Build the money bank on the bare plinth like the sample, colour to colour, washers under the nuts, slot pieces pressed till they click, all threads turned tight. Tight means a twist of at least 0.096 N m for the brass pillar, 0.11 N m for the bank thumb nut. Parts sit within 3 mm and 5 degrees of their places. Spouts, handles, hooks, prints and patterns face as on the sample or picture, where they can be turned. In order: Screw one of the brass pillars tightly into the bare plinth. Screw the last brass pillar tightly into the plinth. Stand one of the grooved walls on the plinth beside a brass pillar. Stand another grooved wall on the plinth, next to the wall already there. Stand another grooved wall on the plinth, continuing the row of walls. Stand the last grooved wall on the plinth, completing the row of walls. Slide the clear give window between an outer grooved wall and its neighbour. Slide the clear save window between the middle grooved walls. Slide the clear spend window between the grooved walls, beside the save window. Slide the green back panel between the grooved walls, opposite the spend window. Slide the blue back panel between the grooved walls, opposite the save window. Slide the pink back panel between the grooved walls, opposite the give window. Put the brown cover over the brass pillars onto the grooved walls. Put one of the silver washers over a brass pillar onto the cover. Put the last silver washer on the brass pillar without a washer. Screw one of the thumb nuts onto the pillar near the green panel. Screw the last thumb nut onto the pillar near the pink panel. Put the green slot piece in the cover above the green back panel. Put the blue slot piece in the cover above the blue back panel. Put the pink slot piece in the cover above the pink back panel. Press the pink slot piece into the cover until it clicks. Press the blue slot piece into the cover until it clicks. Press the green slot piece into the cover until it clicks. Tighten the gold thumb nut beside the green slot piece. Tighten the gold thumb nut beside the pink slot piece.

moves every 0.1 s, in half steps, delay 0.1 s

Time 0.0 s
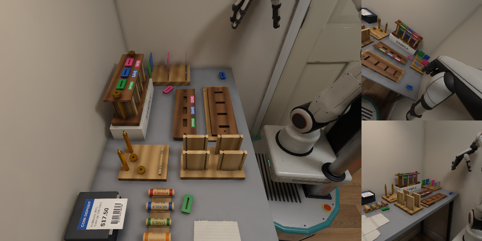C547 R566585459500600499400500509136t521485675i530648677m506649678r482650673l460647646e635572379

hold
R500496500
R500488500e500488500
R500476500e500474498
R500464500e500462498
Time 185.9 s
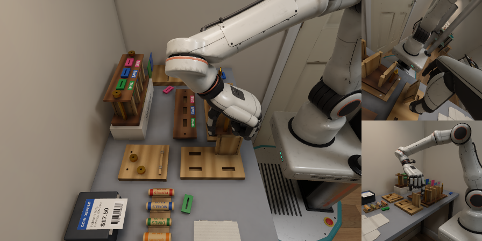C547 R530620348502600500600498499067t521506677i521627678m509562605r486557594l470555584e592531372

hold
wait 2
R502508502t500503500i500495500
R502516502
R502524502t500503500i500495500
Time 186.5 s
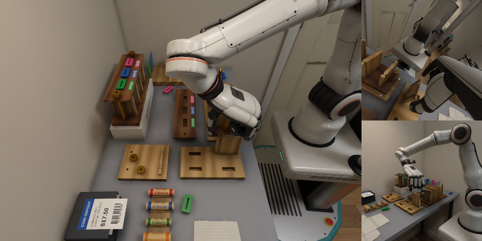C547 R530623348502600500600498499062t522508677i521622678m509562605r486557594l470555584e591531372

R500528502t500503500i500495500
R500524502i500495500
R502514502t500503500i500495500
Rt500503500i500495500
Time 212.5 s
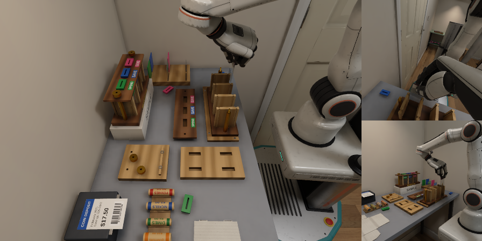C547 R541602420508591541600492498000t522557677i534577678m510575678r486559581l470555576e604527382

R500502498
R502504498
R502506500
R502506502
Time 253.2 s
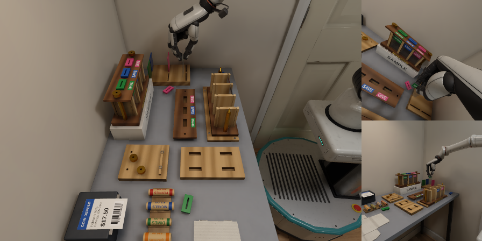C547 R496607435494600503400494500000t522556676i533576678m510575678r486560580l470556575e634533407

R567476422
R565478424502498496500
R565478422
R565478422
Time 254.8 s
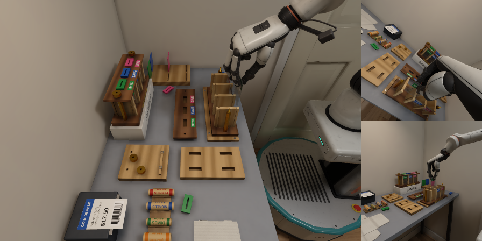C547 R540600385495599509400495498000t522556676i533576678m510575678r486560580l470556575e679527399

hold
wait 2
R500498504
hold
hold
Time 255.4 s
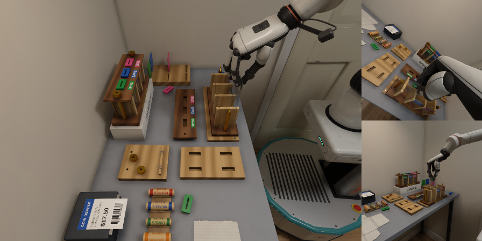C547 R540600385495600509400496498000t522556676i533576678m510575678r486560580l470556575e678527399

hold
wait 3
R500504500
R500510502
R500514502
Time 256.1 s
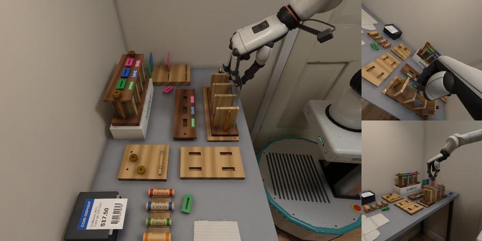C547 R539601385495600509400495498000t522556676i533576678m510575678r486560580l470556575e678527399

R502512502
R502508500
R502502498
R502502498
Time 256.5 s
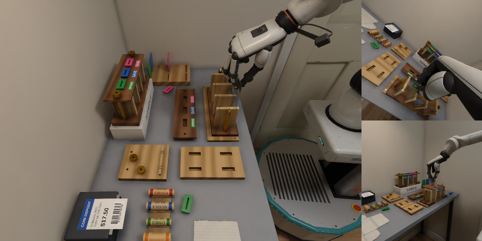C547 R540603385495600509400495498000t522556676i533576678m510575678r486560580l470556575e678527399

R500504500
R500506502
R502506502
R502502502
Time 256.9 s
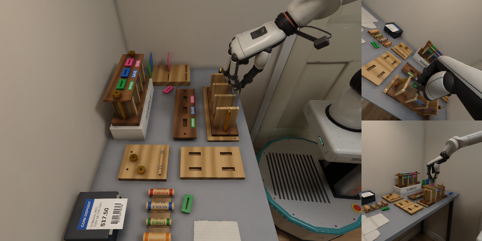C547 R540604385495600509400496498000t522556676i533576678m510575678r486560580l470556575e678527399

hold
hold
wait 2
R501504508494500500500
R503508514488500501500
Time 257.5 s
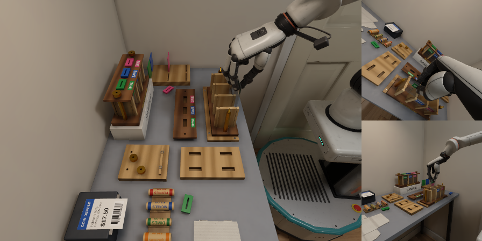C547 R540605385496600507400496498000t522556676i533576678m510575678r486560580l470556575e678527399

R501516514486500501500
R501524510490500501500
R502540506
R502554502
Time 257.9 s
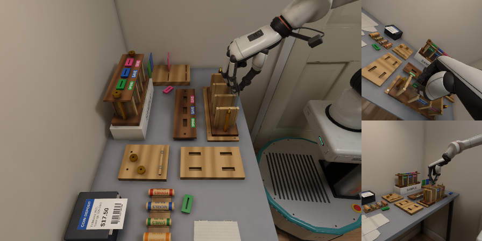C547 R540611387495600500400495498000t522556676i533576678m510575678r486560580l470556575e678527398

R502560502
R502558502
R502548502
R502538500
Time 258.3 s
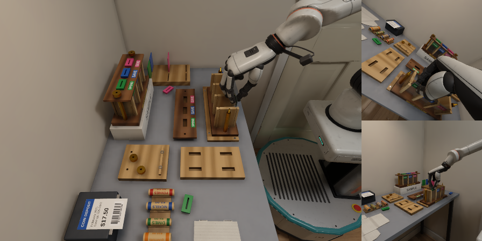C547 R540623387495600500400495499000t522556676i533576678m510575678r486560580l470556575e674526398

R500526500
R502516502
R502508502
hold
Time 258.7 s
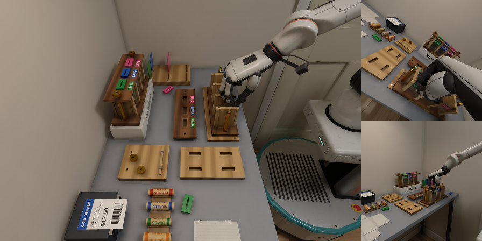C547 R540628387495600500400495499000t522556676i533576678m510575678r486560580l470556575e673526398

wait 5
Rt501512496i499494498m499494497l500499501
R500498502t499500500i500499500m500499500l500500501
Rt500499500i500501500m500501500l500501500
Rt500499500i500502500m500502500l501501500
Rt500499500i500502500m500502500l501500500
R502496500t500498500i500503500m500503500
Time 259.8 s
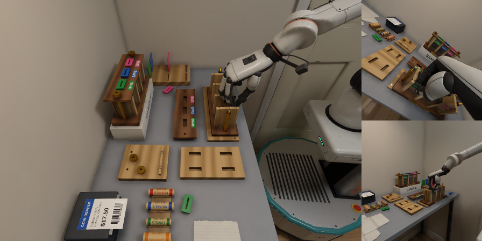C547 R540627387495600500400495499003t522553677i533578678m510578678r486561580l469556575e672526398

R502486500t500492500i500508500m500509500r500498505l501500502
R502474500i500508500l501500505
R500458500t500495500r500496506l501499504
R500446500m499502500r500499507
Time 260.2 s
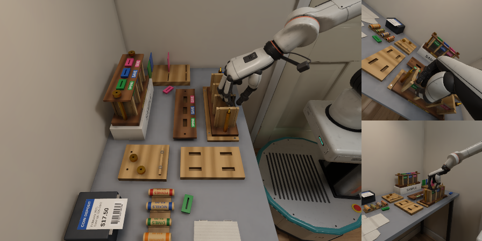C547 R540624387495600500400495499018t522546677i533586678m510586678r486559584l470555579e675526398

R502452502r500499506l500500502
R502470502r500501505l501500503
R500484500r500500503
Rr500500503l501500502
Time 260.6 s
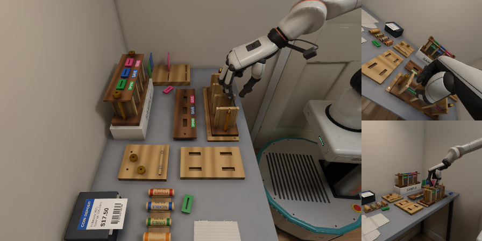C547 R540615387495600500400495499020t522546677i533587678m509587678r486557592l470555582e677526398

Rl500501502
hold
B501500500
B510501500
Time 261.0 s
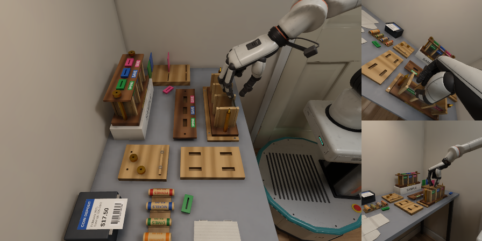C547 R540615387495600500400495499020t522546677i533587678m509587678r486557594l470555584e677526398

B525502500
R496502502 B539503501
B543503501
B538503501
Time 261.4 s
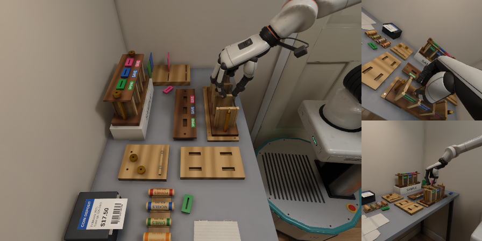C547 R528615387494600500400494498020t522546677i533587678m509587678r486557594l470555584e662526398

B525502500
hold
hold
hold
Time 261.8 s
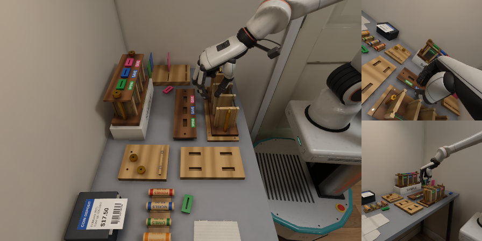C547 R519615387495600500400495498020t522546677i533587678m509587678r486557594l470555584e656526398

hold
hold
hold
hold
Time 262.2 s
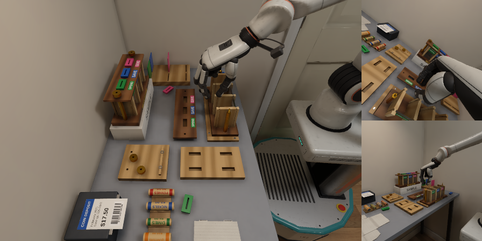C547 R519615387495600500400495498020t522546677i533587678m509587678r486557594l470555584e656526398

R491488519t500499500i500502500m500502500
R477480541t500498500
R460482566
R448490585
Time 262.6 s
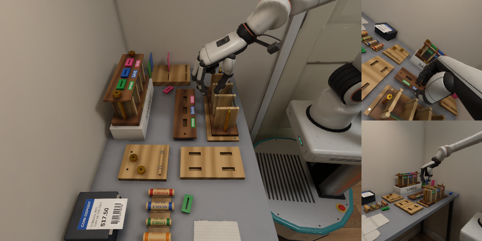C547 R515612393495600500400495498023t522544677i533589678m509589678r486557594l470555584e651526398

R444494595500502500500
R442496594
R436498592
R432498590
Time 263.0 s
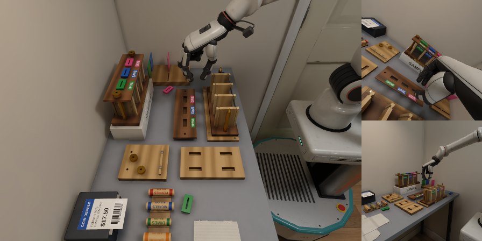C547 R502611413496600499400496499024t522544677i533589678m509589678r486557594l470555584e635527400

R430498586502502502500
R427496581
R423496579
R421496577502502502500
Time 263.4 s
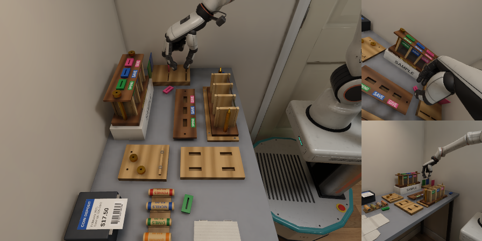C547 R483611434496600499400496499024t522544677i533589678m509589678r486557594l470555584e617531408

R419498575
R419498573
R419502571
R419510571
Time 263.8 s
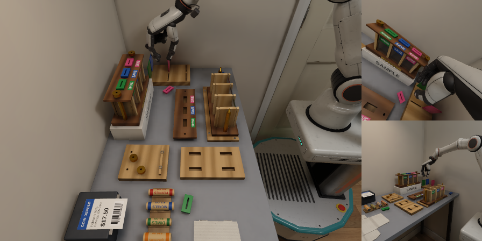C547 R467611448497600499400497500024t522544677i533589678m509589678r486557594l470555584e597543418

R426532563502502502500
R434548556
R458554535
R481546515
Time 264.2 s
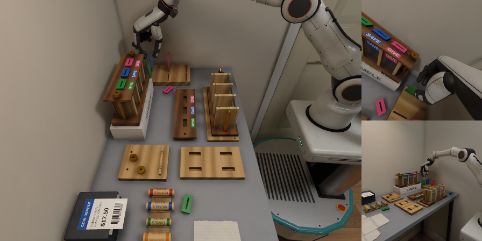C547 R452620461497600500400497500024t522544677i533589678m509589678r486557594l470555584e582560426

R494522502502502504500
hold
hold
hold
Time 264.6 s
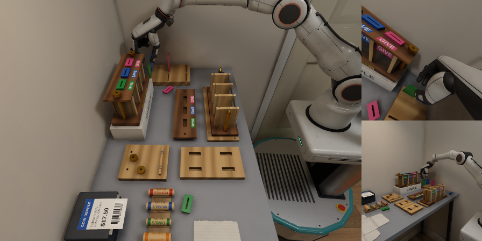C547 R450624462496600500400496501024t522544677i533589678m509589678r486557594l470555584e582560426

hold
R502498498
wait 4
R502498498
hold
hold
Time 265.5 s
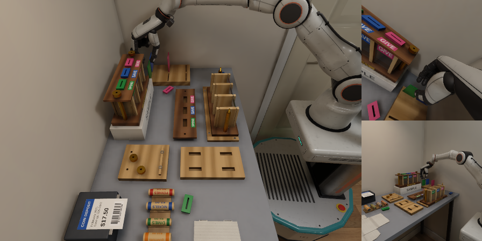C547 R450625462496600500400496501024t522544677i533589678m509589678r486557594l470555584e582560426

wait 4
R504506498t500506500i500495500m500495500
R506516498
R506524498t500506500i500494500m500495500
R504528500t500505500i500494500m500495500
